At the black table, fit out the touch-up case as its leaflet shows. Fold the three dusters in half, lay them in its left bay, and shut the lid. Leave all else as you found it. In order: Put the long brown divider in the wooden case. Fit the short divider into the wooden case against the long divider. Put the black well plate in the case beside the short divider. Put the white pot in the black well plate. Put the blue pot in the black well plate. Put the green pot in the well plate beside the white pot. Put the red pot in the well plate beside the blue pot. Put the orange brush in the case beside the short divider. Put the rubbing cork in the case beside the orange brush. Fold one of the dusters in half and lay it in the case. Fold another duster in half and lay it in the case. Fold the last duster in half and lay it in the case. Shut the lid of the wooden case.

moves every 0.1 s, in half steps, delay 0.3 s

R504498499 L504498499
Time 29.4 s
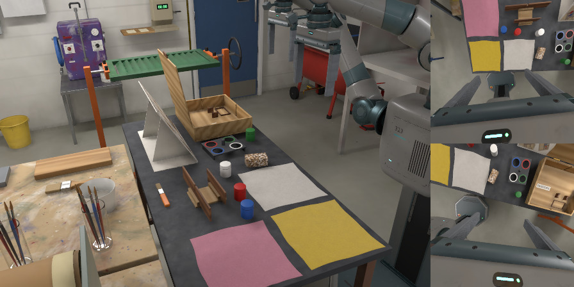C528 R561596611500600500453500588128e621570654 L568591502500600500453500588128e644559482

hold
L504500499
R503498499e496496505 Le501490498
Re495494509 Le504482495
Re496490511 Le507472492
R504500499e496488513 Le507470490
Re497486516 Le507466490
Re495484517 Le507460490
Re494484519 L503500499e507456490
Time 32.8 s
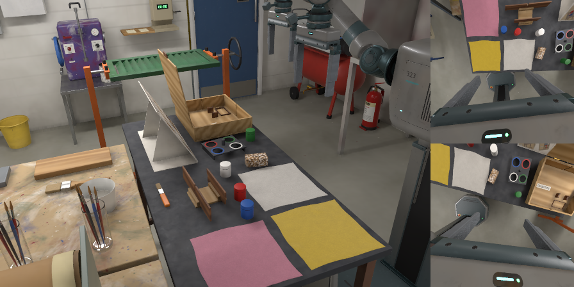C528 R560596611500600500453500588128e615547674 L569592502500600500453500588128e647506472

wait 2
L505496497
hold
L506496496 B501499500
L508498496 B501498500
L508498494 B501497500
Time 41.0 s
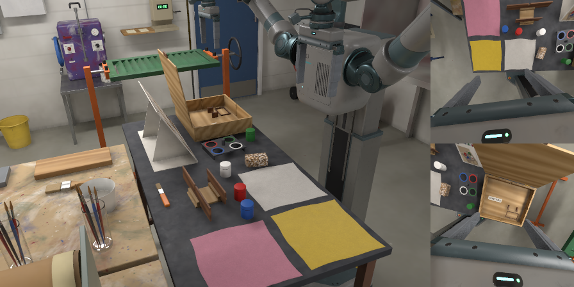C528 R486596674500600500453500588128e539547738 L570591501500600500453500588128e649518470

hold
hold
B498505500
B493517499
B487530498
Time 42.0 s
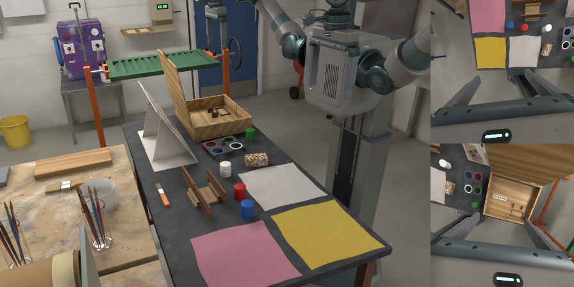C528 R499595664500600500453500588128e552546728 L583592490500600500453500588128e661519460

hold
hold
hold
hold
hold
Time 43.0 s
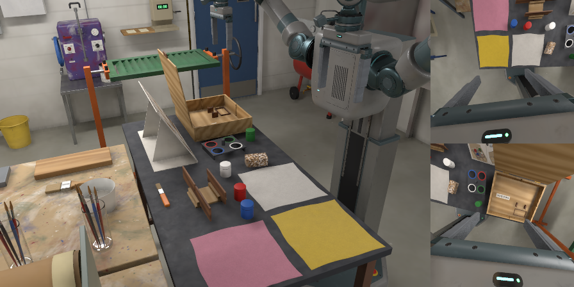C528 R500596663500600500453500588128e553547727 L583591489500600500453500588128e662518458

hold
R503500499
R502504501498504499500
R501512504498508499500
R500520506497512497500e493526510
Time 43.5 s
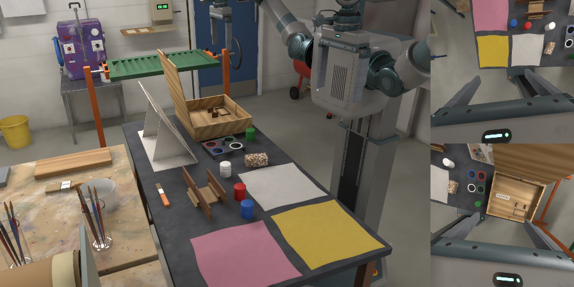C528 R500596664500600500453500588128e553547727 L583591490500600500453500588128e662518458

R500528506495516496500e488538513
R501536504493520496500e482554517
R499546502494524494500e479560519
R498554499494528494500e474568517
R497562495492530491500e472578516
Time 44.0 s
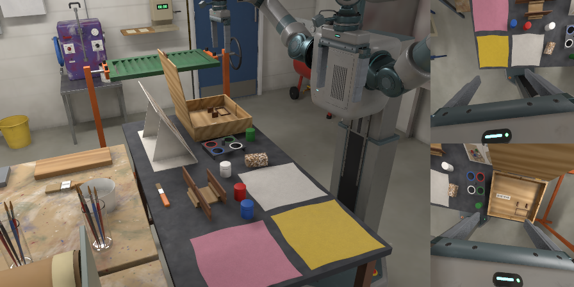C528 R499602665502600496463504593128e552553729 L583591490500600500453500588128e662518458

R495568488493532489500e463586511
R497574478492532487500e456592505
R496578467494534487500e450596499
R497580457494534486500e446602493
R498580447496534486500e435606481
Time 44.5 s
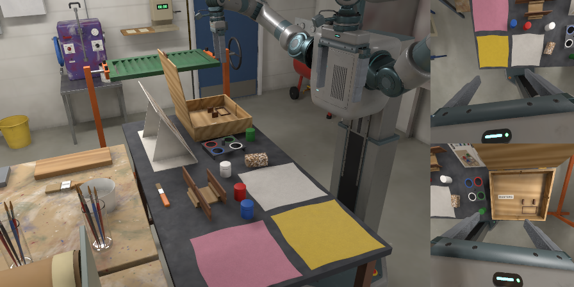C528 R498615663508599490484511598128e545570733 L583591490500600500453500588128e662518458

R498580434499532485500
R500578422500530487500e422608462
R501574410502530488500e418598448
R502566402502528488500e419588438
R505556392506526489500e414582428
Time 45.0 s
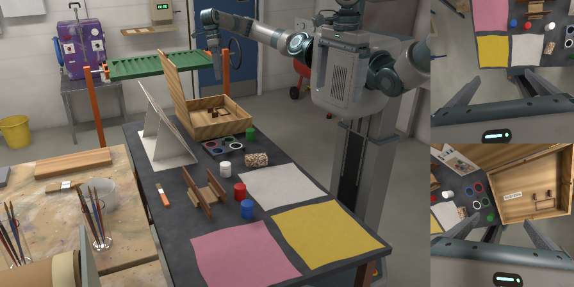C528 R497632651515598485510514599128e532592729 L583591490500600500453500588128e662518458

R508548389507524492500e412574415
R511542386510522495500e412558409
R514536385509520499500e416548402
R516528385510518501500e418538394
R518520390511518504500e423528391
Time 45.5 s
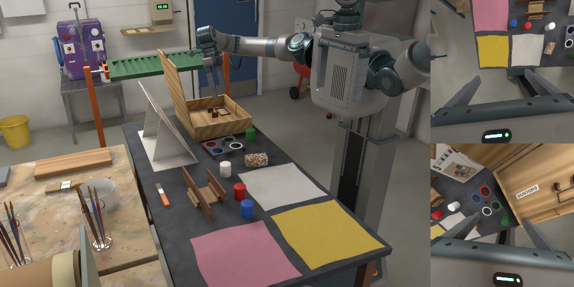C528 R497645629520597485530508595128e514609713 L583591490500600500453500588128e662518458

R519514395511516506500e430518391
R521508402512516510500e435506393
R521504408509514511500e443496396
R522500417509512511500e450490402
R522498425509512511500e456486408
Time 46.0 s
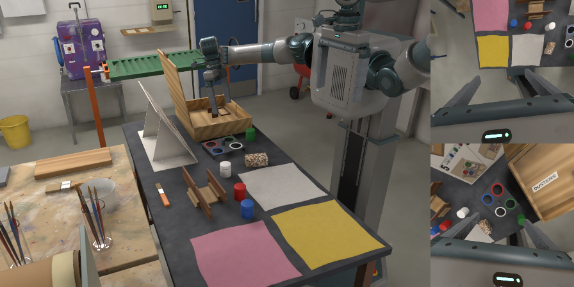C528 R501650606516598492542501591128e497615690 L583591490500600500453500588128e662518458

R519498435506510513500e465486413
R518496443506510513500e470484423
R515496452505508512500e476482436
R514494463505506510500e480482443
R511496472503506509500e486486458
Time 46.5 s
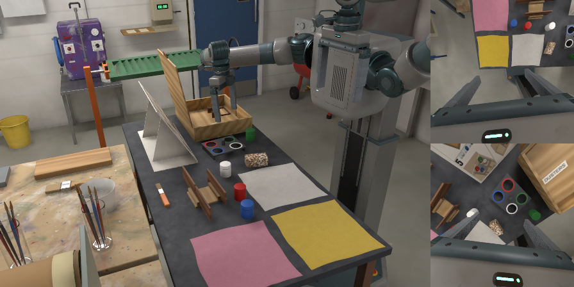C528 R505650590507600498550499587128e488612670 L583591489500600500453500588128e662518458

R509496480
R506498487501502504500
hold
R503498499
hold
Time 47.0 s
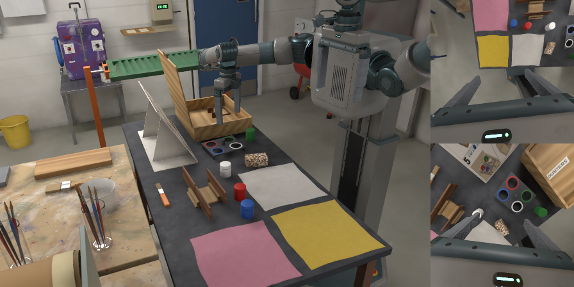C528 R507650583500600500553500585128e485609661 L583591489500600500453500588128e662518458

hold
hold
hold
R503498503
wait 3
R500500494500502500500e497492495
R495502484500504500492e495484488
R486506466500508500500e492470480
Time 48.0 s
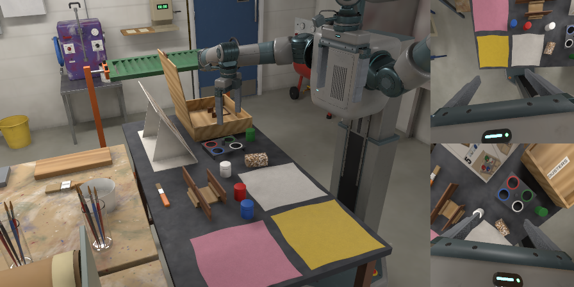C528 R507650583500600500553500585128e485609660 L583591489500600500453500588128e662518458

R477510448500512500487e489456469
R469518427497518501500e488446452
R460522409497522501490e488462433
R455524397497526501500e489482417
R451526392499526502489e492506401
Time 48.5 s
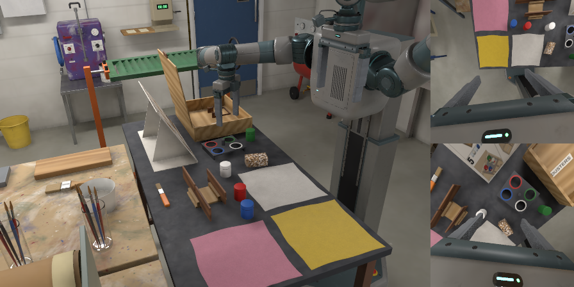C528 R504651577501600501557499582110e483602655 L583591490500600500453500588128e662518458

R449528389499526502500e496514402
R451526390499526502490
R451526390497528501500
R451528390497528501489
R451528390497528501500
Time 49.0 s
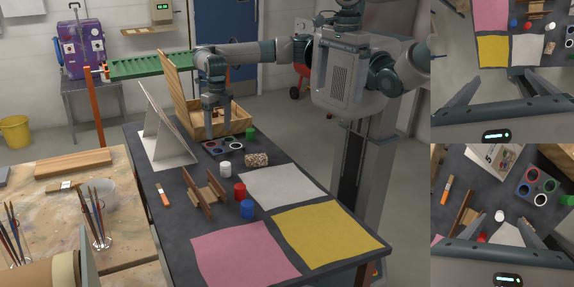C528 R494657555501600501571499570079e482601635 L583592489500600500453500588128e662518458

R451528390497526501490
R453528392497526503500
R453526397497524503494
R460522409497522503500
R465518426499518502500
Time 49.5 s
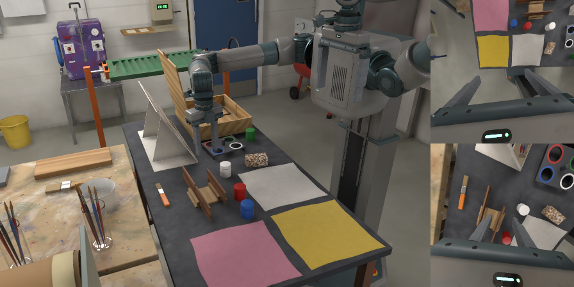C528 R482664529501600501585499553058e485603613 L583592489500600500453500588128e662518458

R475512446499514502500
R484508465
R493502483497504503500
R497500495497502501497
hold
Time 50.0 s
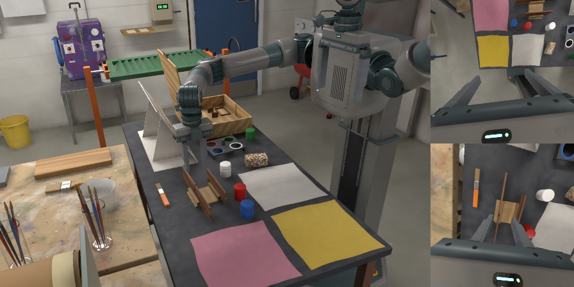C528 R475668513501600501591499541052e491604596 L583592489500600500453500588128e662518458

hold
hold
hold
hold
hold
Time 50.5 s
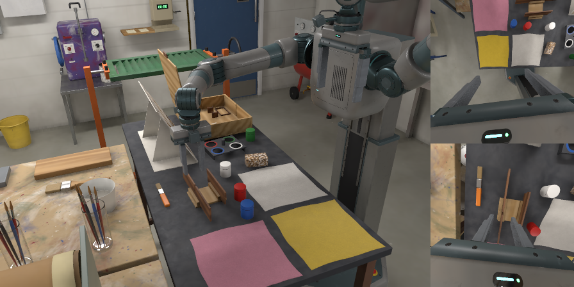C528 R474668512500600500591500540049e491604596 L583592489500600500453500588128e662518458

hold
hold
R501498504
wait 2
R501504504
R501514504500500500492
R501534504
R501550503499500502489
R503566503
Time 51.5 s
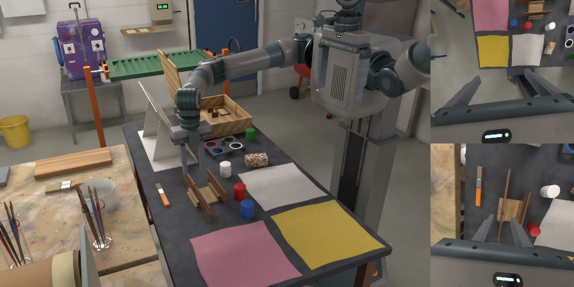C528 R474669512500600500591500541044e491604596 L583592489500600500453500588128e662518458

R503574503500500500493
R503572503
R501566503
R503550503
R503536503
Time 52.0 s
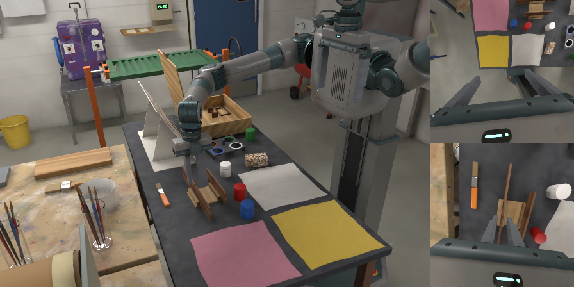C528 R475683512500600500591500540026e492612596 L583592489500600500453500588128e662518458

hold
hold
hold
hold
R501498504500500500474
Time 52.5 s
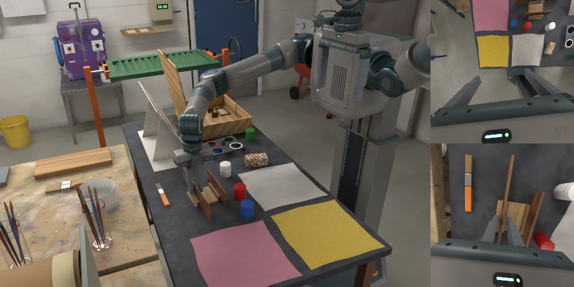C528 R475690512500600500591500541026e493616595 L583592489500600500453500588128e662518458

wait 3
R501498503
hold
hold
R501490503
R501480503
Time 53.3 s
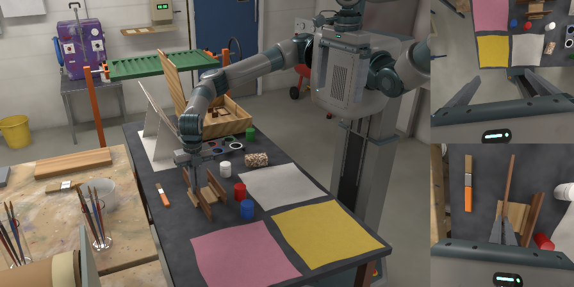C528 R475690512500600500591500541005e493616595 L583592489500600500453500588128e662518458

R499462502
R501446503
R503434505498502499500
R506428508
R510420516500506500500
R516412528500510500500
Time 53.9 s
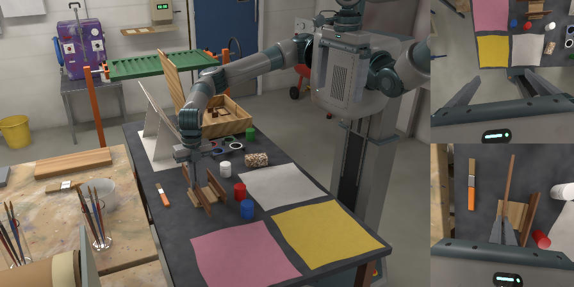C528 R475681513500600500592500540005e492612596 L583592489500600500453500588128e662518458

R529422553500518500500
R542440579500526500500
R552466601501532498500
R555482610501534498500
R558492613501534496500
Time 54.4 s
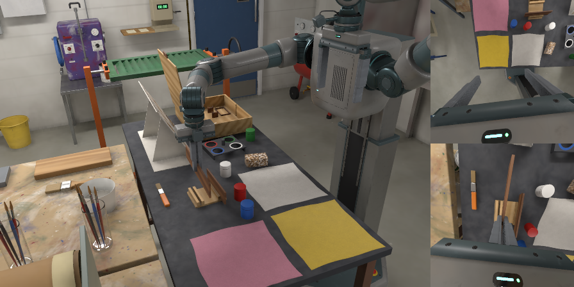C528 R479667520499600499595501532005e487604605 L583592489500600500453500588128e662518458

R558496613501532498500
R560496614501532498500
R560498614503532499500
R560498614503534497500
R558498613501534496500
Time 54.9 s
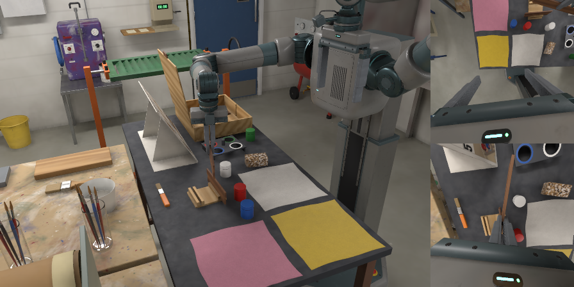C528 R491664543499600499600501508005e483605628 L583592489500600500453500588128e662518458

R556496614501534498500
R553496616501534498500
R549498616503534499500
R544498619501534498500
R537498621501536498500
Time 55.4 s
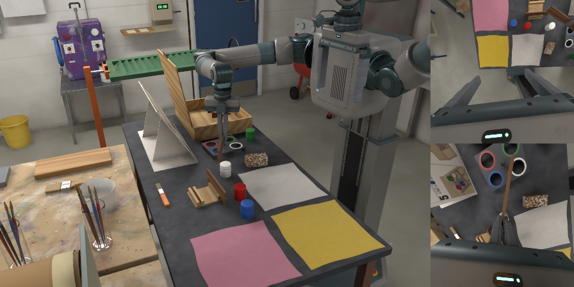C528 R502664566499600499599501483005e483607649 L583591489500600500453500588128e662518458

R530498623501538498500
R524498623501540496500
R517498625501540498500
R507498624501540498500
R500498624503540499500
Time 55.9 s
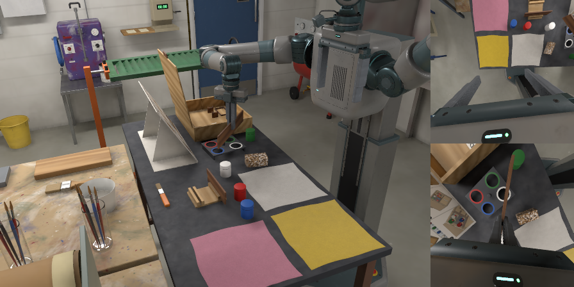C528 R510663592499600499590500457005e489607674 L583591489500600500453500588128e662518458

R496500625503540499500
R490498623502540501500
R486498624500540500500
R482500622500542500500
R478500621500542500500
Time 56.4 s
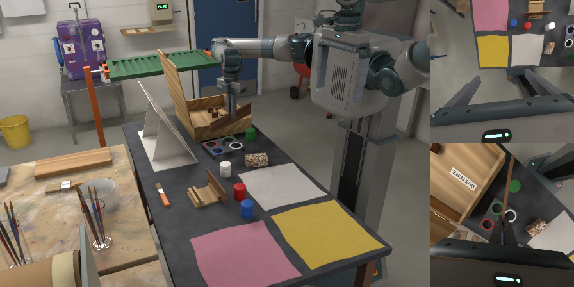C528 R509663621500600499572500430005e504603703 L583591490500600500453500588128e662518458

R472500619502540501500
R467500617502532501500
R461500616502522501500
R455500614502516501500
R450500610502514501500e574478545
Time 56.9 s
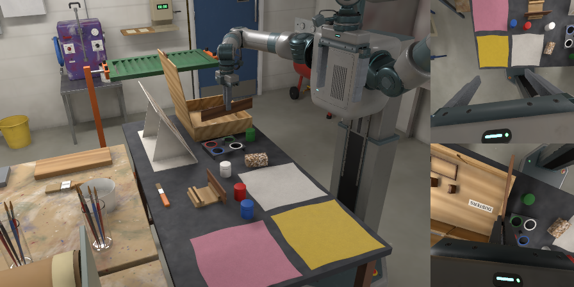C528 R504664644500600499551499414005e528596726 L583591490500600500453500588128e662518458

R446502609502512501500e564484535
R444504604501512503500
R449504593501512503500
R456508578501510503500
R466518554
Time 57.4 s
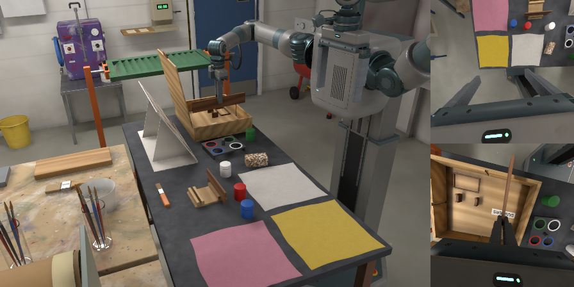C528 R492665668501600500541499409005e544591735 L583591490500600500453500588128e662518458

R474528534
R484530516502502501500
R490524505
R496514501
hold
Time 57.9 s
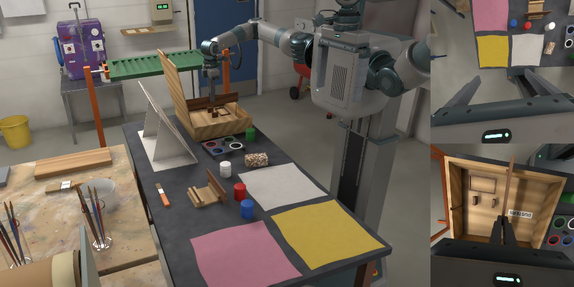C528 R484670680500600500537500407005e547590736 L583591490500600500453500588128e662518458

hold
hold
hold
hold
R503496497498500499500
R504496495
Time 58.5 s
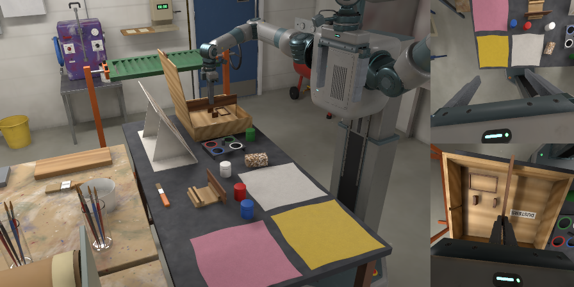C528 R484671680500600500537500407005e546590736 L583591490500600500453500588128e662518458

hold
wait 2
R503500499
R503504499
R503508499
R503508499
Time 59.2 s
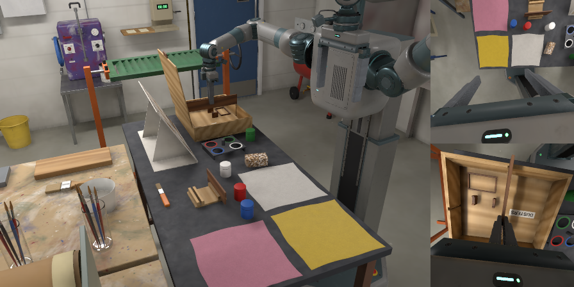C528 R484671679500600499537499407005e546590736 L583591490500600500453500588128e662518458

R503510499
R501510498
R501512498
R500512500
R503514499499500504500
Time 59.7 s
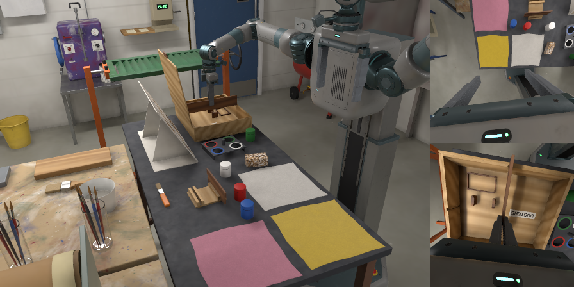C528 R484673679501600500537499407005e545590735 L583591490500600500453500588128e662518458

R503514499
R503520499
R502526501
R504530501
R502532501
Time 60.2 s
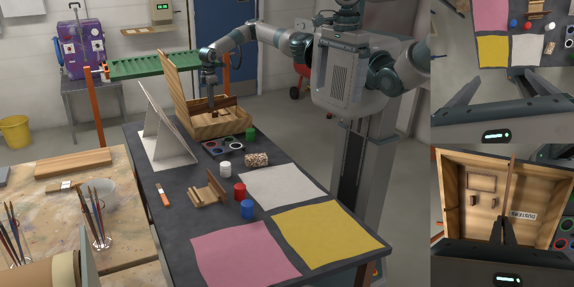C528 R484676679501600501537500407006e544591735 L583591490500600500453500588128e662518458

R503532499
R503532499
R503532499
R502542501
R504550501
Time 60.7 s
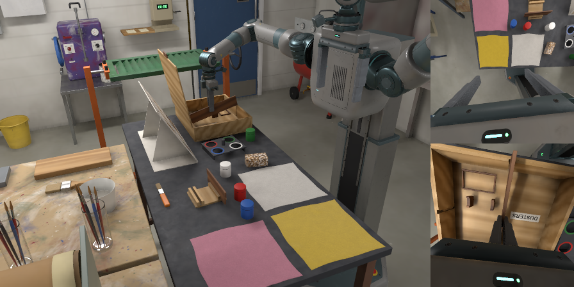C528 R484682679501600500537500407005e543591735 L583591490500600500453500588128e662518458

R504552501
hold
hold
hold
R504528501
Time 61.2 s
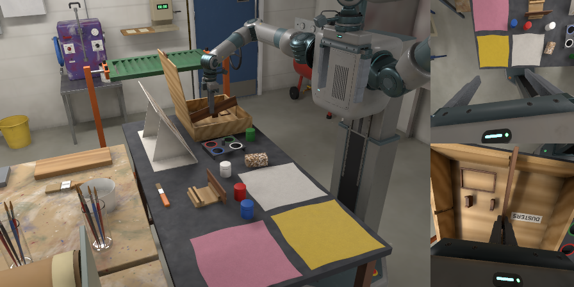C528 R484685679499600501536501407005e542592734 L584592489500600500453500588128e662518458

R504522501
R504512501
R506502502
R506496502
R504492501
R504490499
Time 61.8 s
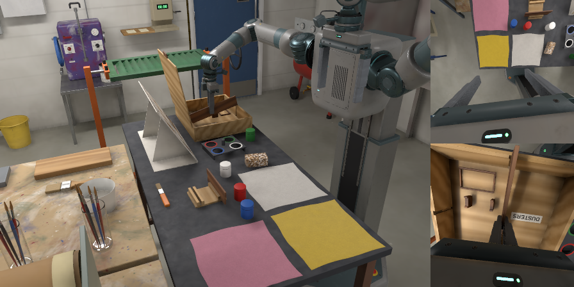C528 R484685679499600500536501407005e543592735 L583592489500600500453500588128e662518458

hold
hold
hold
hold
R502494501499500504500
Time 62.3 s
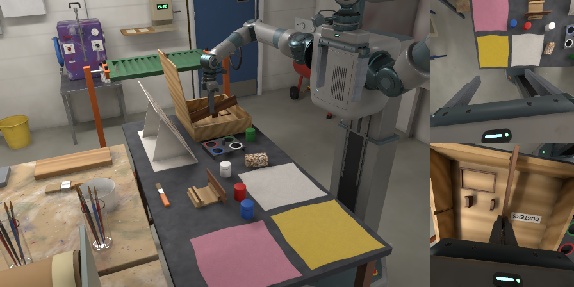C528 R484684679500600500537500407006e543591735 L583591490500600500453500588128e662518458

R502490501498500508500
R502482501496500511500
R503476499493500517500e534492513
R501472498492500518500e543492518
R499472497491500520500
R499472497491500520500
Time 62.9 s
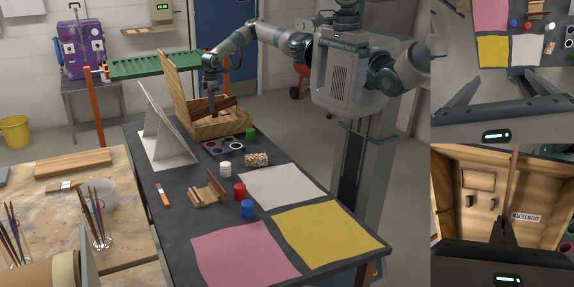C528 R484682679496600498537500407006e547590736 L583591490500600500453500588128e662518458

R497472497492500518500
R497476495493500515500
R497482497494500511500
R499490497498500508500
hold
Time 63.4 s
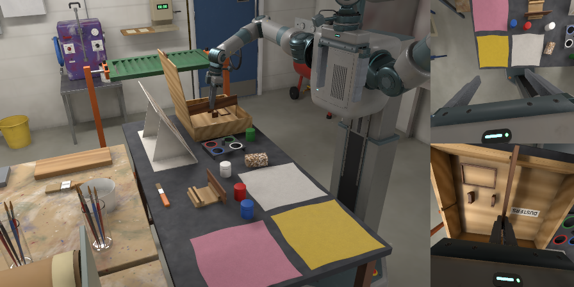C528 R483677679482598492537500407006e556587740 L583591490500600500453500588128e662518458

hold
hold
hold
R504500501
R504502501
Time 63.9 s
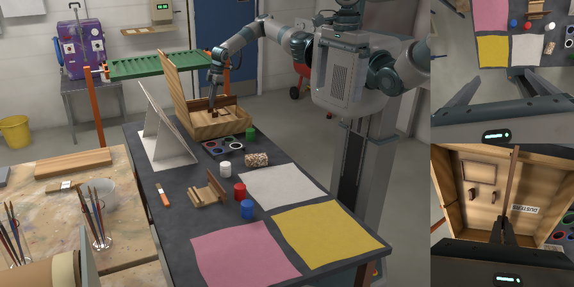C528 R482675678478597491537500407006e557587740 L583591490500600500453500588128e662518458

R504504501
R502504501
R503504499
R501506498
R501506498
hold
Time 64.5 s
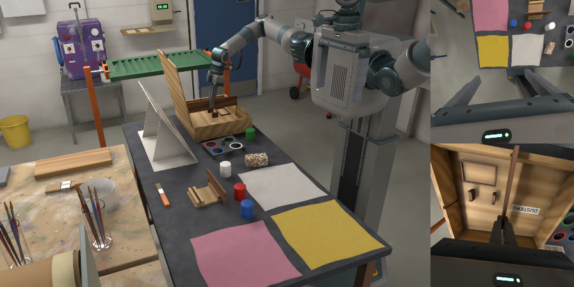C528 R483676679478597491537500407006e557587740 L583591490500600500453500588128e662518458

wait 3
R500500500
hold
R498500499
hold
hold
R499498497
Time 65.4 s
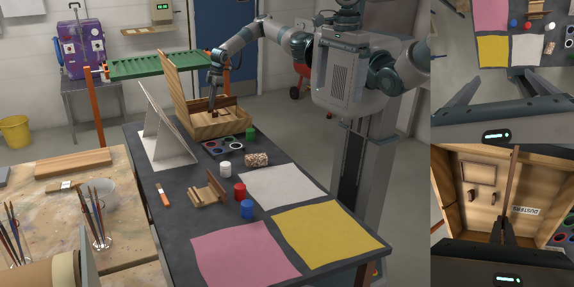C528 R482677679479597492537500407006e556587740 L583591490500600500453500588128e662518458

R499496497
hold
hold
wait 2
R503498499
R503502499
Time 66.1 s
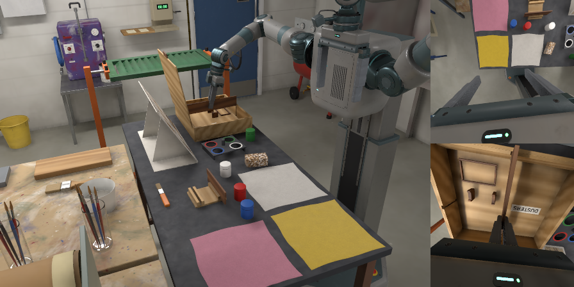C528 R482677679478597491537500407006e557587740 L583591490500600500453500588128e662518458

R503506499
R502510501
R502512501
R502512501
R503510499
R503508499
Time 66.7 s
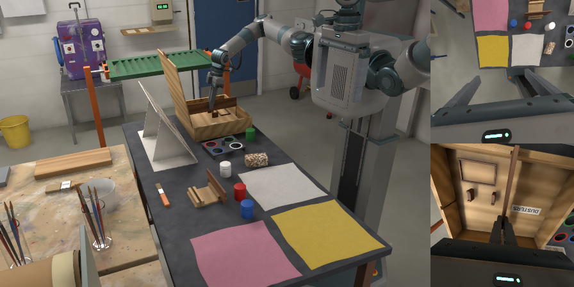C528 R482679679478597491537500407006e556587740 L583591490500600500453500588128e662518458

R503504499
hold
hold
hold
R503504499
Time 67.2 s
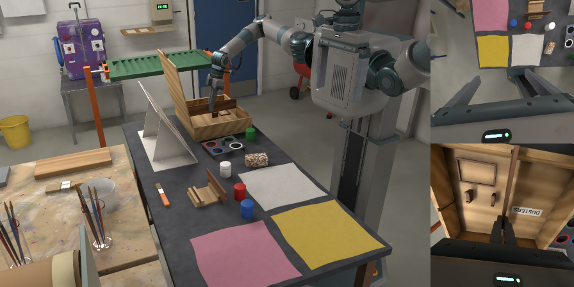C528 R482681679478597491537500407006e556587740 L583591490500600500453500588128e662518458

R503512499
R503520499
R503524499
R503528499
R503530499
R503530499
R502528501
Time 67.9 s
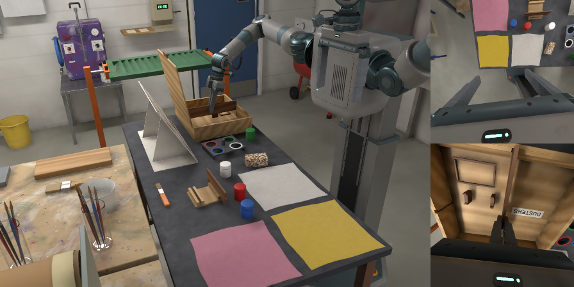C528 R482684679477597491537500407006e554588739 L583591490500600500453500588128e662518458

R502524501
R502520501
hold
hold
hold
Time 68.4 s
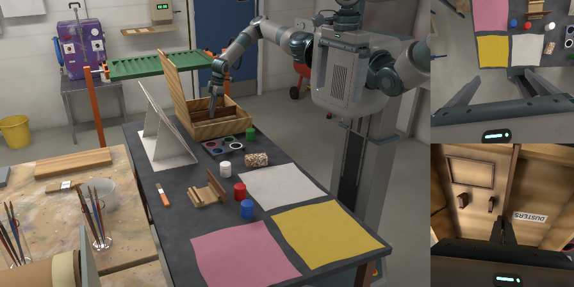C528 R482691679477597491537500407006e552589738 L583591490500600500453500588128e662518458

hold
R503500499
R503504499
R503506499
R503506499
hold
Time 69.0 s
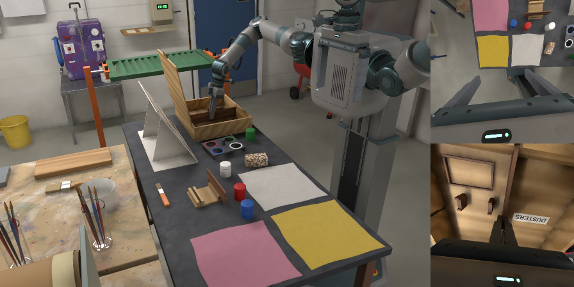C528 R482692679477597491536500407006e551589738 L583591490500600500453500588128e662518458

hold
R503502499
R503498499
R503494499
R503492499
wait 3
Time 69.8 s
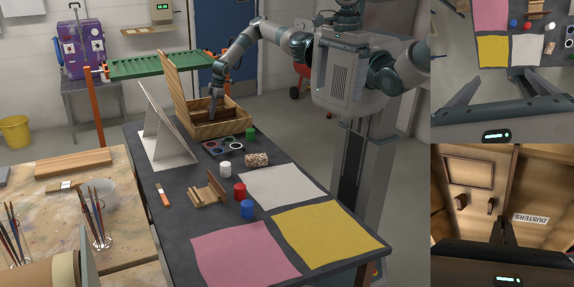C528 R482692679477597491537500407006e551589738 L583591490500600500453500588128e662518458

R502500501
R502506501
R502510501
R503512499
R503514499
R503518499
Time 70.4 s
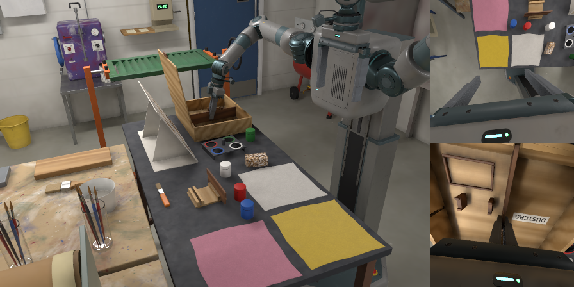C528 R482692679477597490537500407006e551589738 L583591490500600500453500588128e662518458

hold
hold
hold
R502512501
R502506501
